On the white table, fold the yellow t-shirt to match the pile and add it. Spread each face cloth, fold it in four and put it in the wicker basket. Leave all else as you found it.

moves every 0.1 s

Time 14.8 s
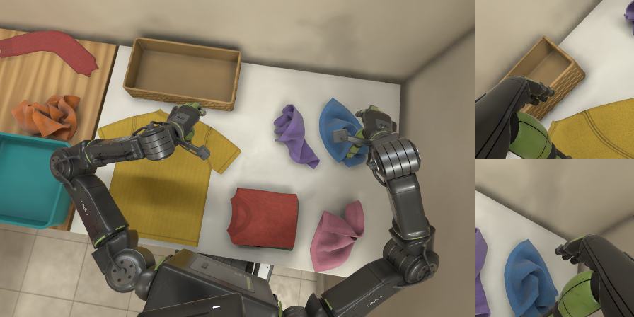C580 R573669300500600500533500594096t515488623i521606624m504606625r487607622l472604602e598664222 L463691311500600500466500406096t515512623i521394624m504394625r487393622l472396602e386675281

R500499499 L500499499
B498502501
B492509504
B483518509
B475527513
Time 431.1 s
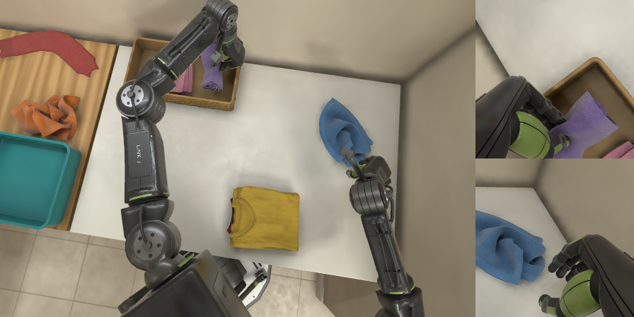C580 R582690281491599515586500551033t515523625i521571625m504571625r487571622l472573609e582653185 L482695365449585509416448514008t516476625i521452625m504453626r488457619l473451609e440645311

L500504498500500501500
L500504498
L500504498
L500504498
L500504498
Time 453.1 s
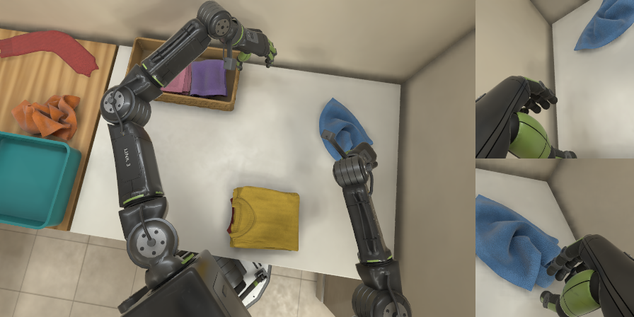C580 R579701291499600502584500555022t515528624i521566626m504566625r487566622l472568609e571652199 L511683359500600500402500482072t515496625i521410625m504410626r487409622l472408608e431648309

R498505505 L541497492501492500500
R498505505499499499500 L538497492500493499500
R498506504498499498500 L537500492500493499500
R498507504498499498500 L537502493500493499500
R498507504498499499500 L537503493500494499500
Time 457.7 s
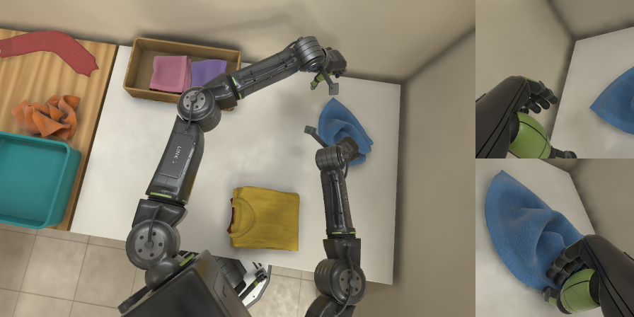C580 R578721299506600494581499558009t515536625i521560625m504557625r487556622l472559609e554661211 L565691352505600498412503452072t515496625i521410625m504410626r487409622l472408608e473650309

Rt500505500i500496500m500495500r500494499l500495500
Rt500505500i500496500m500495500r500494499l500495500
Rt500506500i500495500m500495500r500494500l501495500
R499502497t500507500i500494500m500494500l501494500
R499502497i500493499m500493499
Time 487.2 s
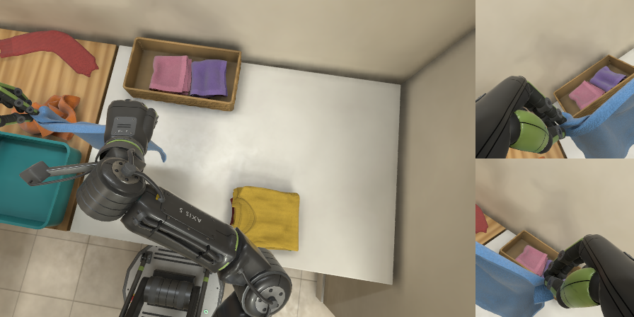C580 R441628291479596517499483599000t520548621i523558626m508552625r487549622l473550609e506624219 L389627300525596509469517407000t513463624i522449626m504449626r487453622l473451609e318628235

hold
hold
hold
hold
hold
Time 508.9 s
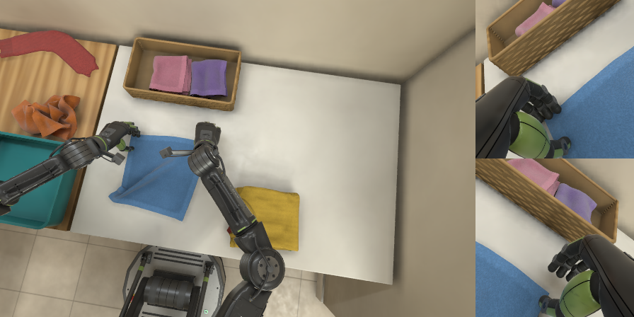C580 R464713308486599501506500600034t515522624i521572626m504571625r487572621l472573609e510666216 L405720310513599496474499403033t515478624i521429625m504430625r488428621l472427609e332661242

L501500506
L501500506m500498501
L501500506t499500500
L501500506m500497501
L501500506m500496501
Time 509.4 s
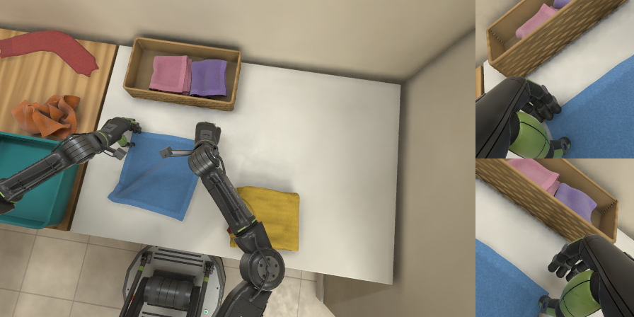C580 R464713308486599501506500600034t515522624i521572626m504571625r487572621l472573609e510666216 L406720314513599496474499403033t515478624i521429625m504431625r488428621l472427609e334661243

L501500506
L501500506m500496501
L501500506
L501501506m499496501
L500500506
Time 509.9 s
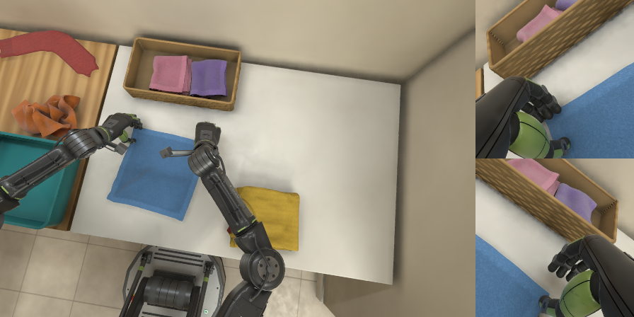C580 R464713308486599501506500600034t515522624i521572626m504571625r487572621l472573609e510666216 L407720317513599496474499403034t515478624i521429625m504429625r488428621l472427609e337661244

L500500506
L501500506
L501500506t501499500m500497502
L501500506
hold
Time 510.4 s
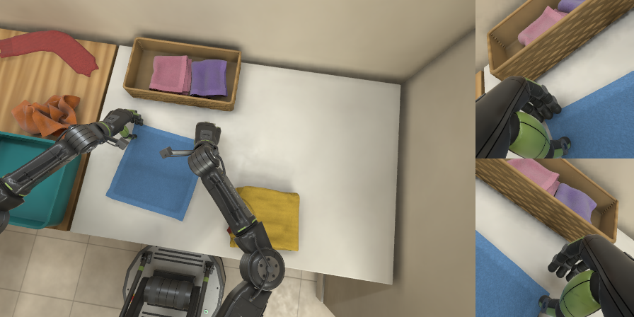C580 R464713308486599501506500600034t515522624i521572626m504571625r487572621l472573609e510666216 L407720321513599496474500403034t515478624i521429625m504429626r488428621l472427609e341661244

hold
L499501499
hold
Lm500497501
L499501499500500500500
hold
R499500497500501500500 L499498499500501500500
R498501496500502500500 L499496499500502500500
R498501495500503500500 L500494499
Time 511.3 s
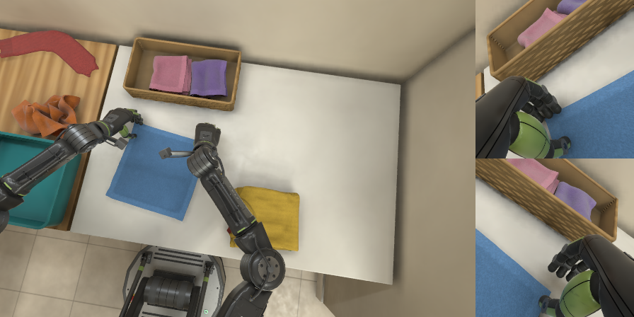C580 R464714307486599501508500600034t515522624i521572626m504571625r487572621l472573609e511666216 L407719321513599496472500404035t515477624i521429625m504427626r488428621l472427609e340661244

R498501494500503500500 L500493499500501500500t500501500m500499500
R498501494501503500500 L500493499500502500500m500501499
R498501494500503500500 L500493499m500502499
R498500496500502500500 Lm500502499
L500497499
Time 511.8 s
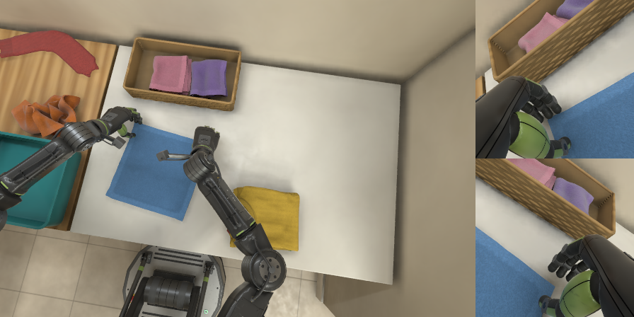C580 R463715305486599502513500599034t515522624i521572626m504571625r487572621l472573609e511667215 L407717321513599496470500404035t515478624i521429625m504428625r488428621l472427609e340660245

hold
R500499499
Ri500499500r500498500l500498500 Lt500497500i500502500m500503500r500503500l500502500
R500501498501501500500t501509499i500494499m500498500 L500498500501502500500t500490498i500504499m500503499
R499502496501503500500t500503500i500497500 L500499500501503500500t500498500i500502500m500502500r500502500
R499503496501503499500t501512497i500493498m500496499 L499499500501504500500t501487497i499506499m500503499
R499502496502503499500t499498500i500501500m500499500 L499499500501504500500t500503501i500500501m500500501
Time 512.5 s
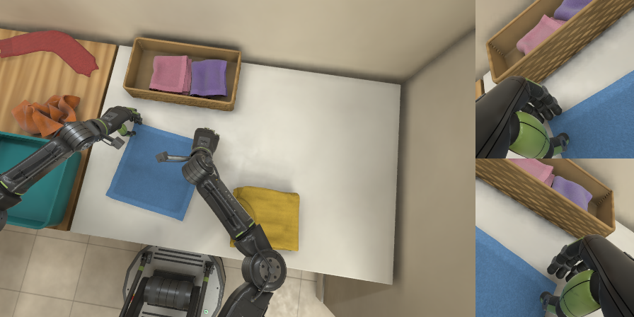C580 R463716304486599503516499599025t516528623i521567625m504569625r487570621l472572609e511668215 L407717321513599496467501406024t515471623i521433625m504431625r488431621l473428609e340660244

R498502496502503500500t499496501e501500499 L499499500501504499500
R499502496502503500500t499494502 L500500500501504499500i500497501
R500501498
hold
hold
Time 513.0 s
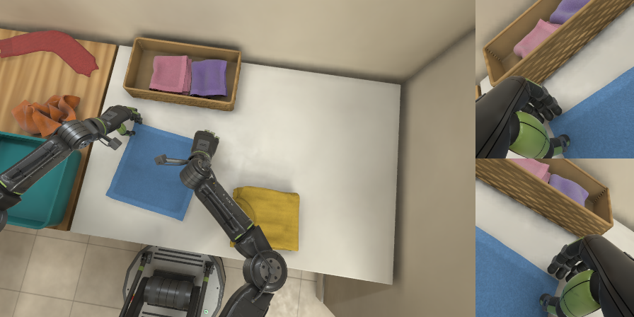C580 R463717303487599506520496598029t515525625i521568625m504568625r487570621l472572609e512669214 L407717322514599497462502408029t515475624i521431625m504431626r488431621l473428609e340661244

hold
hold
hold
L500499498
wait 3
R500501498 L500500498
R499505498 L500503498
R499508498 L500506498
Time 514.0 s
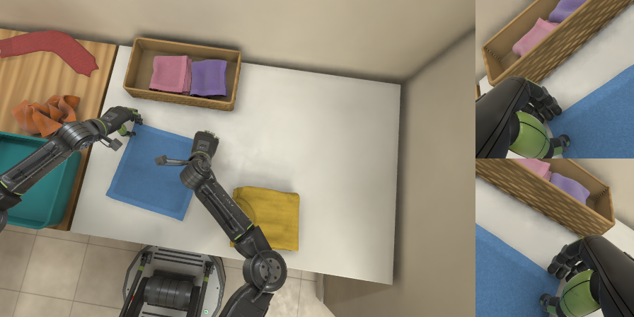C580 R462719303487599506519496598029t515525625i521568625m504568625r487570621l472572609e512669214 L407718321514599497462502408029t515475624i521431625m504431626r488431621l473428609e339661244

R499509499 L500507498
R500507499 L501505499
R500504499 L501503499
R500504499 L501503498
Rt501500500
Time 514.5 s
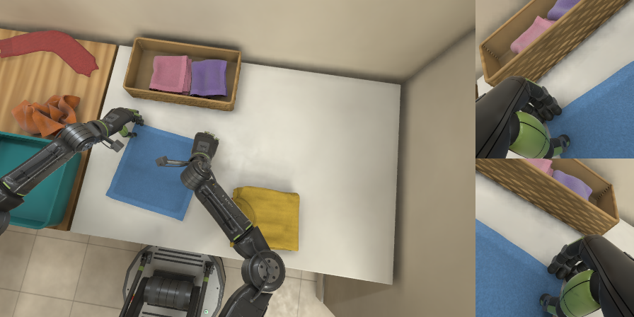C580 R462721303487599507519496598029t514525624i521568625m504568625r487570621l472572609e511671214 L407720321514599497462503408028t515475624i521431625m504431625r488431621l473428609e340663244

Rm499501501 L500503499t500501500
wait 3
L500503498
hold
Rt502500500
hold
Rm500502501
Rt500504500i500496500m500496500r500495500l500495500 Lt500496500i500505500m500505500r500505500l500505500
R500503498m500495500 L500503497
R500503497t500505500i500496500r500495500l500495500 L499503496t500495500i500506500m500505500r500505500l500505500
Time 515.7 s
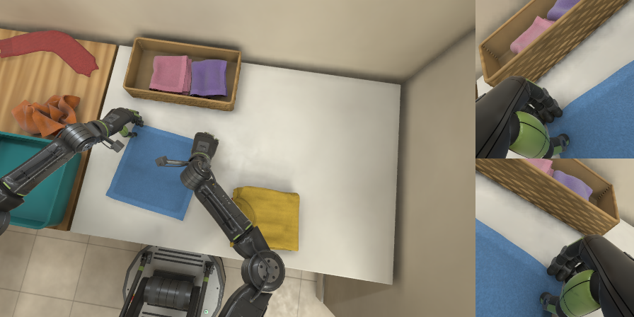C580 R462721303487599507519496598023t515527624i521565625m504564625r487565621l472567609e511671214 L407720321514599497462503408022t515473624i521436626m504436625r488435621l473433609e340663244

R500503496t500505500i500496500m500495500r500495500l500495500 L498503496t500495500i500506500m500504500r500505500l500505500
R500503496i500496500m500496500r500495500l500495500 L499503496i500506500m500504500r500505500l500505500
R500504496t500504500i500496500m500496500r500495500l501495500 L499503496t500496500i500506500m500504501r500505500l500504500
Rt500505500i500496500m500496500r500495500l501495500 L499503496t500495500i500506500m500504501r500505500l500504500
R500503496t500505500i500496500m500496500r500495500l500495500 L498504496t501495500i500506500m500504500r500505500l500504500
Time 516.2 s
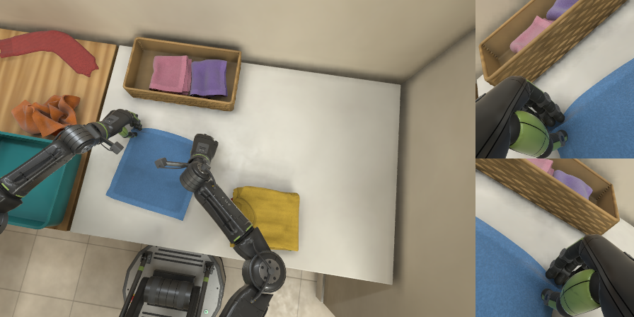C580 R462721302487599507519496598012t515532625i521559625m504558625r487558622l473560609e512671213 L407720320514599497462503408009t514467625i521444626m504442625r488443622l473440609e339663244

R500504496t500505500i500495500m500496501r500495500l500495500 L498504496t501495500i500507500m500505500r500505500l500504500
R500504496t500505500i500495500m500496501r500495500l500495500 L498504496t501494500i500507499m500505500r500505500l500504500
Rt500506500i500495500m500496500r500495500l500495500 L499504496t500494500i500507498m500504500r500505500l500504500
R499504496t500506500i500495500m500495500r500495500l500495500 L499504496t500493499m500505500r500505500l500504500
Ri500494499m500495500r500495500l500495500 L498504496t500497499i500503499m500505500r500505500l500505500
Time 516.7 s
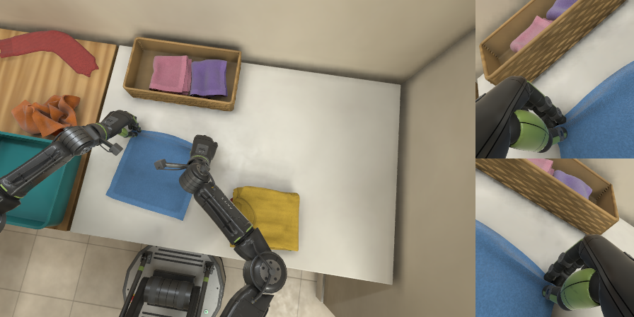C580 R461721301487599507519496598003t515536626i521554626m504554626r487550622l472552609e512671213 L406720319514599497462503408002t515464625i522447626m504447626r488450622l472446609e338663243

Rt500502499i500493499m500499500 Lt500495499i499504499m500501500l500506500
Rt501514496i499492498m501496498 L499504497t502477492i498514495m500505497
Rt503533485i498483492m501491495 Lt505460479i497524489m501509494
R500504497t506548472i497475487m501486493 Lt508449467i497531483m501514492
Rt508552466i496472484m501485492 Lt508450467
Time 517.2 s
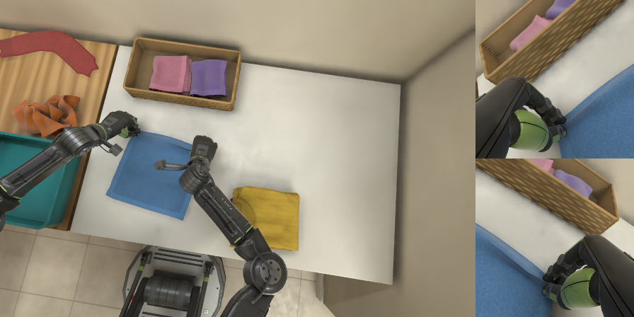C580 R461721300487599507519496598000t516539625i522552626m503552625r487547622l472549609e512671213 L406720318514599497462503408000t516461625i522448626m507447625r488453622l473451609e337663243

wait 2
Ri496470484m503487493
Rt507550467m503487493
hold
R500502498t507551466m503487493 L500502498
R500500498 L499500497
R500497497 L499496496
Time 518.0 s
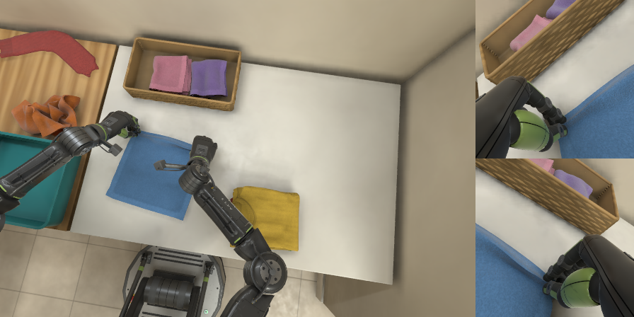C580 R461721300487599507519496598000t516540625i522553626m503551625r487547622l472549609e513671213 L406720318514599497462502408000t517461625i522448626m509447626r488453622l473451609e337663243

R499493495 L499492495
R498488493i496469483 L498488494
R498484492501500500500m502486492 L498485493501500500500
R498483491 L497482491501500499500
R497482490501500499500 L497481490501500499500
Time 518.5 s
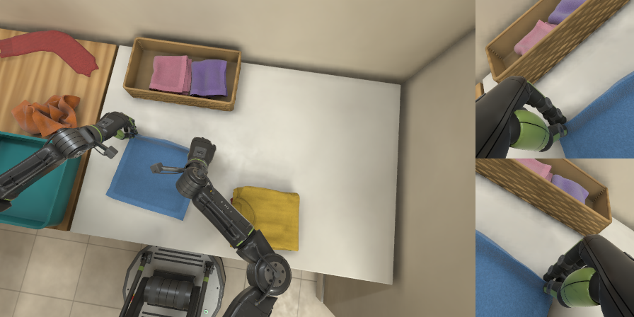C580 R461716298487599507520496598000t516541625i522554627m504551625r487547622l472549609e515669212 L405715316514599497462503408000t517461625i522448626m509447626r488453622l473451609e332660242

R496480489502500499500 L496481488501500499500
R496480487 L496480487502500499500
R496481486501500500500 L496480486
R495483485502500500500 L496482485502500500500
R495485484 L495485484502500499500
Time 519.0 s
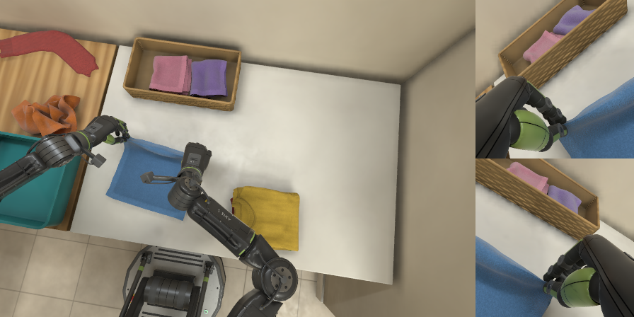C580 R458705291488599511520492598000t516541625i522554627m504551625r487547622l472549609e518667210 L403704309515599501462507408000t517461625i522448626m509447626r488453622l473451609e325657239

R495486483502500499500 L494486482502500499500
R494487482502500499500e506494497 L494487481502500499500e485494493
R493488480503500500500 L494487480502500499500e485494492
R493490479503500500500 L493490479502500499500e485496491
R493494478502500499500 L493493479503500499500
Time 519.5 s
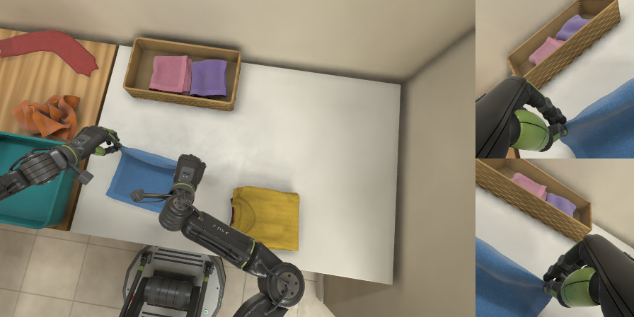C580 R455699282489598515520488597000t516541625i522554627m504551625r487547622l472549609e521665208 L400698300517598505463511408000t517461625i522448626m509447626r488453622l473451609e316654235

R493498478502500499500 L493497478503501499500
R493501478502500499500 L494501478502501499500
R493504478502500500500 L494504478502500498500
R494506479503500500500 L494506478503500498500
R494508479503500499500 L494507479503500499500
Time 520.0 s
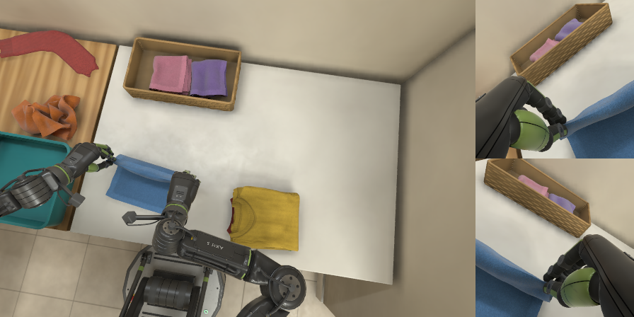C580 R452700270490597520520482596000t516541625i522554627m504551625r487547622l472549609e523668205 L396699288520597511463517409000t517461625i522448626m509447626r488453622l473451609e308656228

R494509481502499499500 L494508481502500499500
R494511482502499500500 L494511482
R495514484502500500500e500508496 L495514483502500499500
R496517485 L496516484
R497517486501500499500 L496517486502500500500
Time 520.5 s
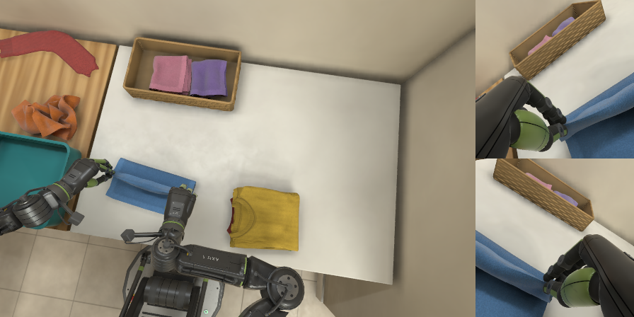C580 R449707261490597523519479596000t516541625i522554627m504551625r487547622l472549609e523673203 L393706279521597514463521410000t517461625i522448626m509447626r488453622l473451609e302660221

R497516488502500499500 L496516488
R497515490 L497515490501500499500e496503494
R498513492501500500500 L498513492501500499500e497503495
R498511493 L499511493
R499509495 L499509494
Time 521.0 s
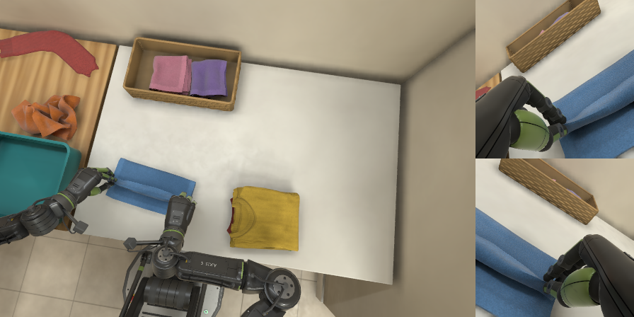C580 R447715256491596526519477595000t516541625i522554627m504551625r487547622l472549609e522678200 L392714274522596516463523410000t517461625i522447626m509447626r488453622l473451609e301663218

R500506496501500500500 L499506496501500500500
R500504497 L500503498
hold
hold
R501500500
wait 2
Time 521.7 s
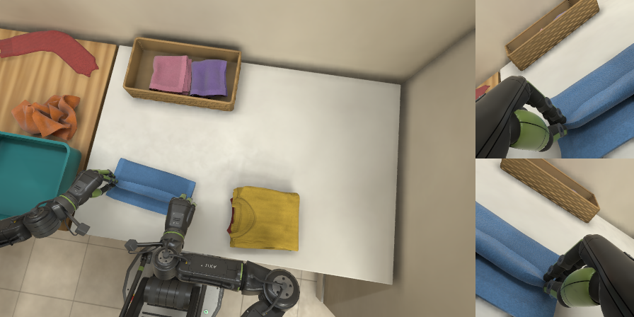C580 R447717255491596526519476595000t516541625i522554627m504551625r487547622l472549609e522679200 L391716273522596517463524410000t517461625i522447626m509447626r488453622l473451609e300664217

hold
hold
L501499500
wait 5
R500499500498500500500t506544473i497473487m501490494r500503501l499503501 L500499499498500501500t505457474i497526487m496513493r499497501l499497501
R500498500495500500500t501516491i499497497m500507499r499513502l497514503 L500498499496500502500t500483492i499504497m496497498r499487502l496485503
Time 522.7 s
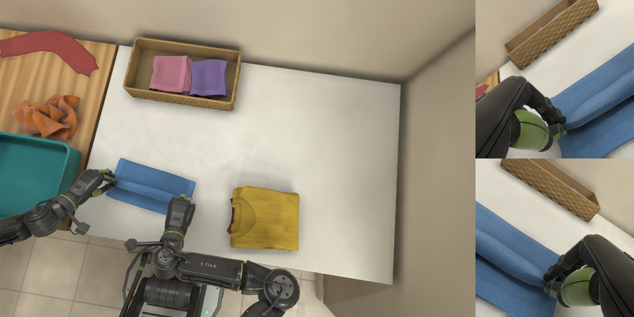C580 R447717255491597524519478596000t516541625i522554627m504552625r487549622l472551610e522679200 L392716274521597515463522410000t516460624i521447626m504448625r487451622l472449610e301664218

R500497500494501501500t499482500i499521500m500521501r499529501l499528502 L501497500495499503500t499518500i500478500m498476500r498470502l498472502
R500497499494501501500t499467500i499529498m500525500r500530500l501531499 L501497500495499503500t499532501i500471499m501469501r499471500l500471500
R500497499494501501500t500461500i499529497m500522500r501519499l502520498 L501497499495499503500t499537500i499471498m501474500r501481498
R500496499495500501500t500479500i500514499m500515500r501511498l502509498 L501497499495499503500t500519499i499485498r502490498l502489498
R500496500495500501500t500495499i500503500m500508500r501506499l501505499 L501497499495500503500t500505499i500496500m500497500r501493499l502494498
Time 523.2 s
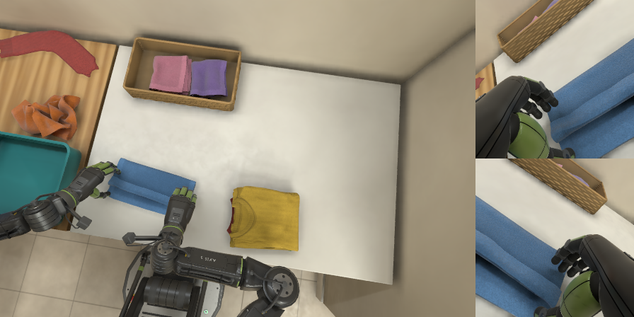C580 R447716255490598514521488597061t515507624i521586625m504581625r487581622l472583610e521677202 L392716273516598507464512408062t515492624i521415625m504416625r487420622l471417610e303662221

R500497500494501501500t500502500 L501497499495500503500t500499500
R500497499493501501500e498492507 L501497499493499503500
R500498499491501501500 L501497499492499504500t500499500
R500498500491501501500 L501498500492499505500
R499498500491501502500 L502499500492499505500
